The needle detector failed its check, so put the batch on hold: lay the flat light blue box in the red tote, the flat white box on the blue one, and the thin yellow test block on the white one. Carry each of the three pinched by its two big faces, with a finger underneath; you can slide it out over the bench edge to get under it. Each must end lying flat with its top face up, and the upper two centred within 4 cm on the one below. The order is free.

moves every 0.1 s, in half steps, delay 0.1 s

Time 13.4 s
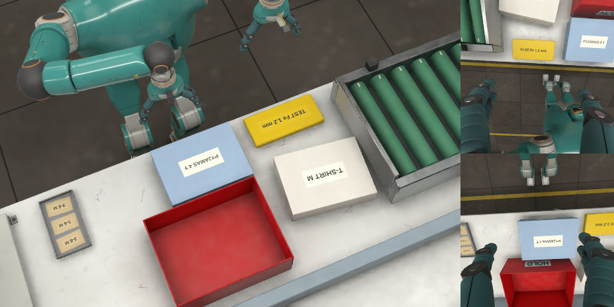C563 R449880478500600500592500539126t500425646i512574647m488574647e376836474 L514856516500600500408500461126t500575645i512426647m488426647e541834576

hold
R500502500 L500502500
R500504500e498494499 L500504500e501490506
Re497484500 Le502480511
R501502498e496476502 L501502498e502472514
Re498476503 Le501470516
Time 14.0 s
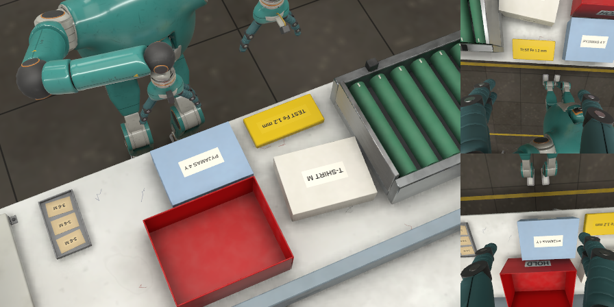C563 R449880478500600500592500539126t500425646i512574647m488574647e375834474 L514856516500600500408500461126t500575645i512426647m488426647e541832578

R500502500e495472506 Le498466516
Re497472508 L500502500e498468516
R500498500e498474509 L499498502e496468515
Re498482506 L499498502e497476510
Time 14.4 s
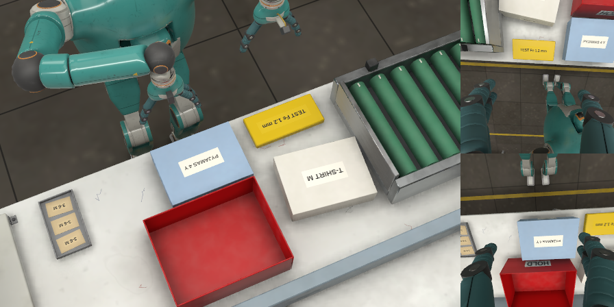C563 R449880478500600500592500539126t500425646i512574647m488574647e374828475 L514856516500600500408500461126t500575645i512426647m488426647e540824581

R500498500 Le498486506
R500500500
hold
hold
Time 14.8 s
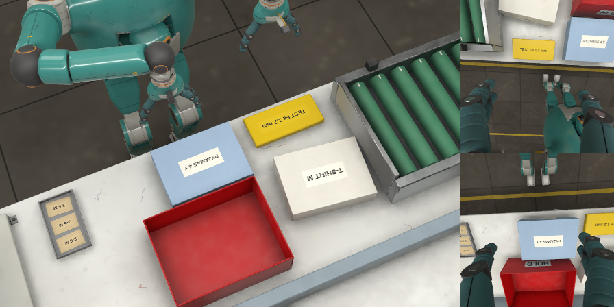C563 R449881478500600500592500539126t500425646i512574647m488574647e374826476 L514856516500600500408500461126t500575645i512426647m488426647e540821583

hold
hold
Rt500499499i500502499m500502499
Rt500492496i500508496m500508496
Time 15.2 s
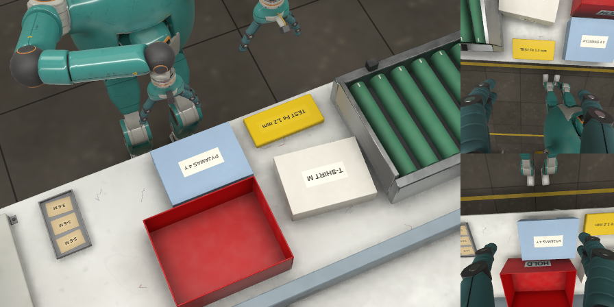C563 R449880478500600500592500539126t500425646i512574647m488574647e374826476 L514856516500600500408500461126t500575645i512426647m488426647e540821583

Rt500482489i500518490m500518490
Rt500477483i500524485m500524485
Rt500480484i500522485m500522485
hold
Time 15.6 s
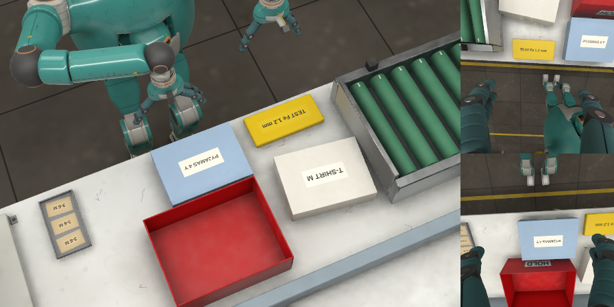C563 R449880478500600500592500539126t500406633i512593636m488593636e374826476 L514856516500600500408500461126t500575645i512426647m488426647e540821583

Ri500506495m500506495
hold
hold
R506516495500516500500
R514534491502532501500
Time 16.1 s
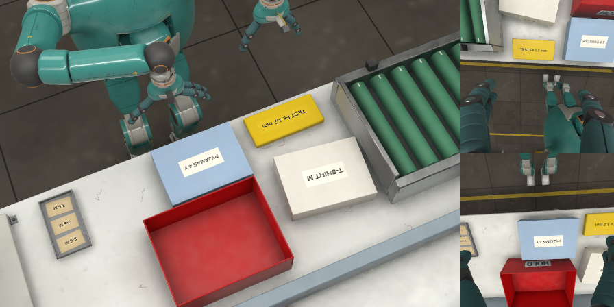C563 R449880478500600500592500539126t500398626i512602629m488602629e374826476 L514856516500600500408500461126t500575645i512426647m488426647e540821583

R520546487502544501500
R521550486501552498500
R521552486501556498500e518512496
R521552489502556501500e524512498
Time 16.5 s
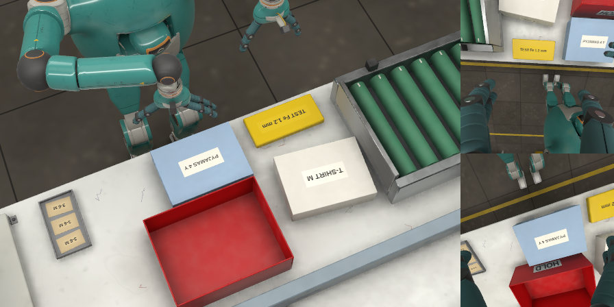C563 R453889475500600501600500508126t500398626i512602629m488602629e378829475 L514856516500600500408500461126t500575645i512426647m488426647e540821583

R521550489502556501500e526512499
R518552489502554501500e524514498
R520546487502554501500
R518546489502556501500
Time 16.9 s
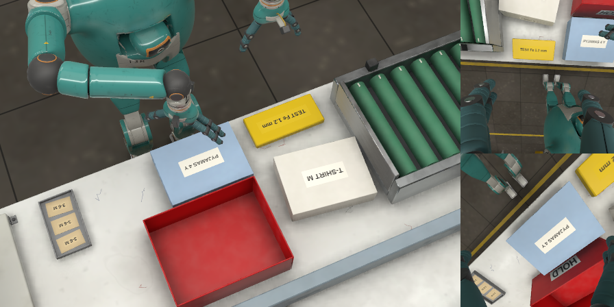C563 R457901473499600503594501467126t500398626i512602629m488602629e383832474 L514856516500600500408500461126t500575645i512426647m488426647e540821583

R520546487500556500500
R519546485498556499500
R521544483497554500500e526514502
R521544483497550500500e529512505
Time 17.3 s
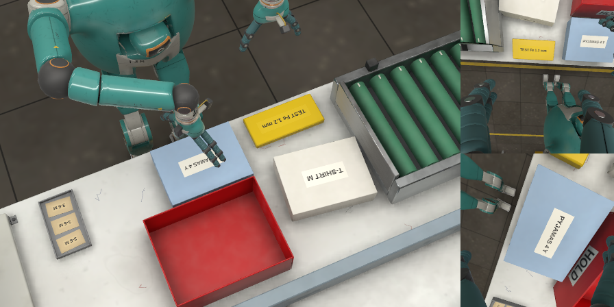C563 R461911470500600503572502431126t500398626i512602629m488602629e389836474 L514856516500600500408500461126t500575645i512426647m488426647e540821583

R521540483497542500500e525514504
R517536485497534500500e519516502
R513530487497524500500e519514502
R510524490497514500500
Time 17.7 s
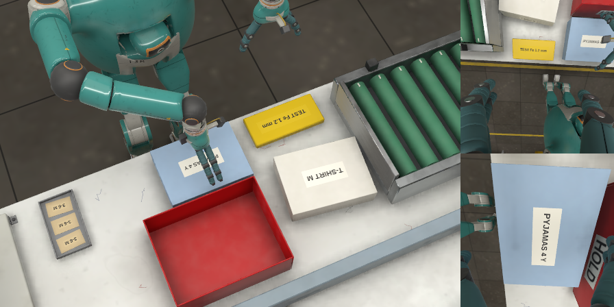C563 R465920466500600501545501411126t500398626i512602629m488602629e395839475 L514856516500600500408500461126t500575645i512426647m488426647e540821583

R504516495497506500500
R501504498498502499500
hold
hold
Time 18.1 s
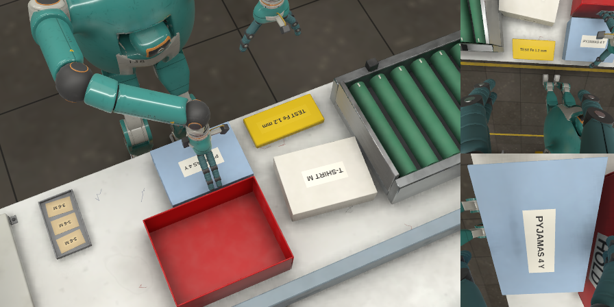C563 R467924465500600500539500408126t500398626i512602629m488602629e397841475 L514856516500600500408500461126t500575645i512426647m488426647e540821583

hold
R501502496
R499504492
R498504489
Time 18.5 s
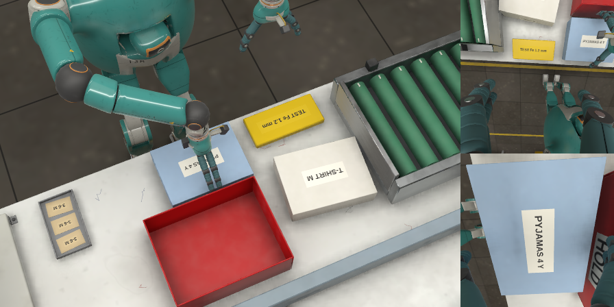C563 R467924464500600500539500408126t500398626i512602629m488602629e397841475 L514856516500600500408500461126t500575645i512426647m488426647e540821583

R498504489
R499506494
R500510497
R500512500
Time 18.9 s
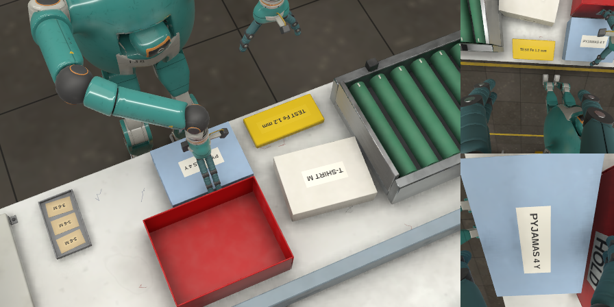C563 R466925462500600500539500408126t500398626i512602629m488602629e396842474 L514856516500600500408500461126t500575645i512426647m488426647e540821583

R500512500
R500512500
R500512500
R500510500
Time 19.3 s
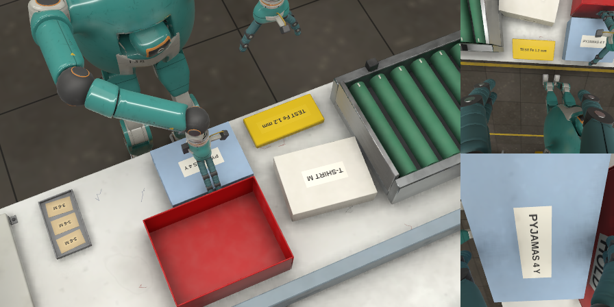C563 R466928462500600500539500408126t500398626i512602629m488602629e397844474 L514856516500600500408500461126t500575645i512426647m488426647e540821583

R500510500
R500512500
R500512500
R500510500
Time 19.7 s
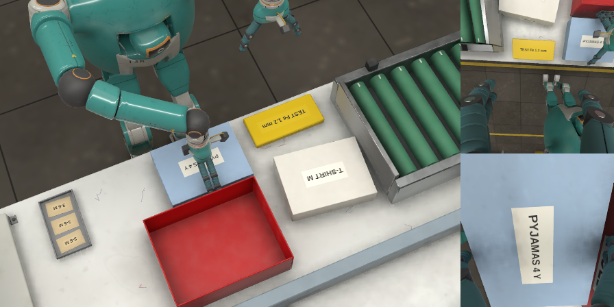C563 R466931462500600500539500408126t500398626i512602629m488602629e397845473 L514856516500600500408500461126t500575645i512426647m488426647e540821583

R500510500
R500512500
R500512500
R500512500
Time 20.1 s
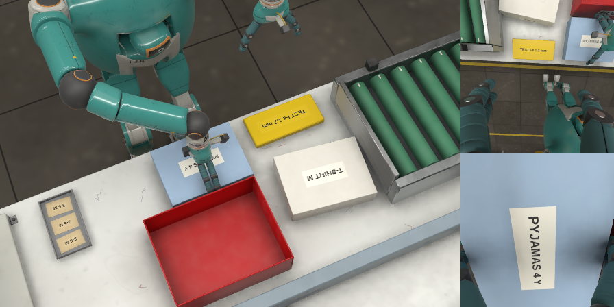C563 R466933462500600500539500408126t500397625i512602629m488602629e398847473 L514856516500600500408500461126t500575645i512426647m488426647e540821583

R500514500t500501500
R500500500
hold
hold
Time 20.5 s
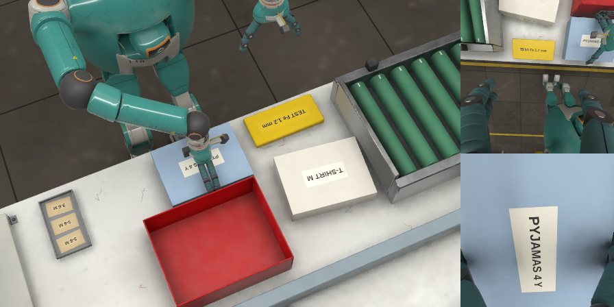C563 R466933462500600500539500408126t500398625i512603628m488603628e398847473 L514856516500600500408500461126t500575645i512426647m488426647e540821583

hold
Ri500499501m500499501
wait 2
R498502499502500501500i500498501m500498501
R498506499
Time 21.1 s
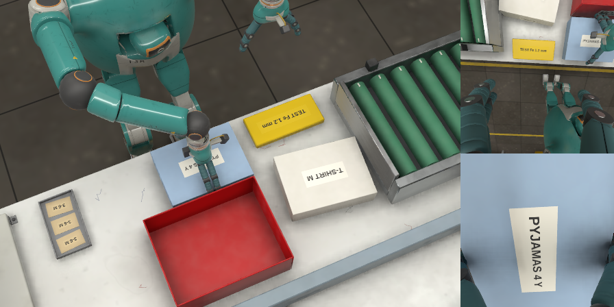C563 R466933462500600500539500408126t500398625i512603628m488603628e398847473 L514856516500600500408500461126t500575645i512426647m488426647e540821583

R492506504502496501500i500498501m500498501
R483506512502488501500
R471506521502476501500
R461506528502468501500
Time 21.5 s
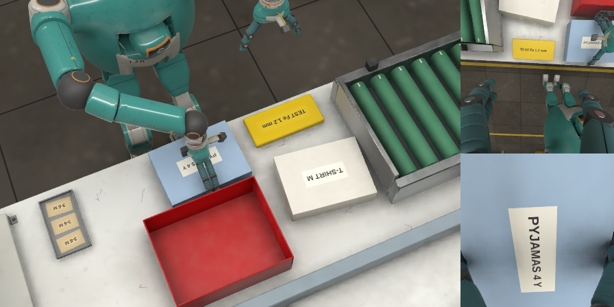C563 R464933464500600500544500410126t500398625i512601629m488601629e396847473 L514856516500600500408500461126t500575645i512426647m488426647e540821583

R455506533502464501500i500501499m500501499
R453506535502462501500
R453506535503462502500e466486495
R452506536503462502500i500501499m500501499
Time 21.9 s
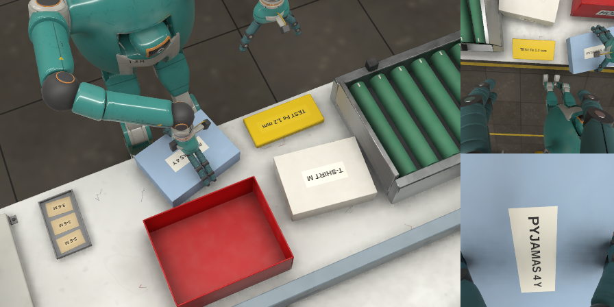C563 R455933470500600500566499425126t500398625i512602629m488602629e388844471 L514856516500600500408500461126t500575645i512426647m488426647e540821583

R457506537502466501500m500501499
R462506534502470501500m500501499
R469506527500476503500
R477506520500484503500t500499500
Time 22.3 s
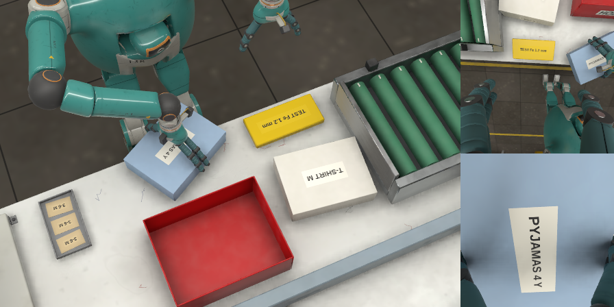C563 R447933477500600500582499442126t500398625i512602629m488602629e381841470 L514856516500600500408500461126t500575645i512426647m488426647e540821583

R486498512502492501500
R492486507
R498470503502498501500i500501499m500501499
R500456500t500501501m500501499
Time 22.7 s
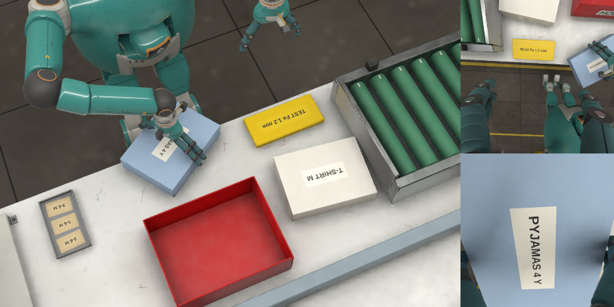C563 R445931479500600500584500446126t500397625i512601629m488602629e379840470 L514856516500600500408500461126t500575645i512426647m488426647e540821583

R500466500t500501500i500501499
R500486500
hold
hold
